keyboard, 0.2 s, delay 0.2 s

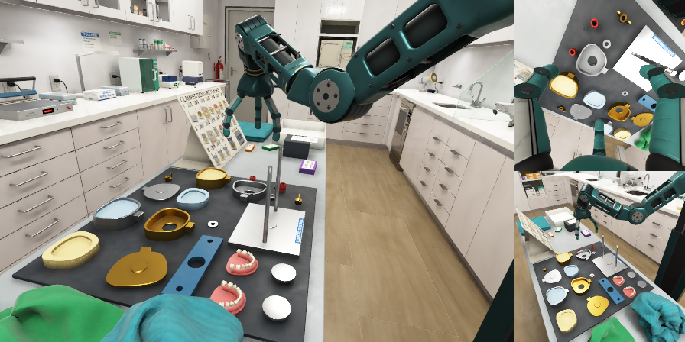R 1 188 758, 0 100 0, -17 0 -99, 133, tips 0 -75 153, 65 37 153, -65 37 153. Base. Camera 1287, 2 38 93, 100 -5 0

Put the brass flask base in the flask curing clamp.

> a30 f16 s27 q4 x1 thumb 0 1 0
